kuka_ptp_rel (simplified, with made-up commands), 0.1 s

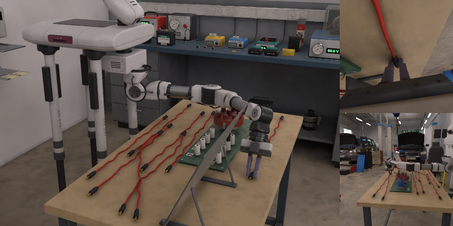R joints -12 90 85 58 72 73 -133, 876 -305 837, 0 -50 -87, 100 0 1, 14. Torso joints 519. Base. Camera 1122 -1614 1566, -38 86 -35, 91 41 0

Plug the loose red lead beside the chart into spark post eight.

PTP_REL {A1 0.43, A2 0.60, A3 0.09, A4 -0.56, A5 -0.06, A6 0.91, A7 0.34}
GRIP(0.0)
